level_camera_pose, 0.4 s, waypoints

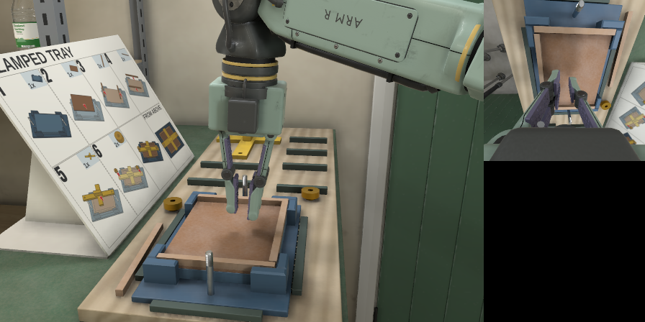R -2 234 520, -6 100 1, -99 -6 15, 15. Base. Camera 326, -1 33 94, 100 2 0
R500558380494600501401494515015 B500500500

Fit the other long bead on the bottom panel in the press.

R466564377476597503404476510012
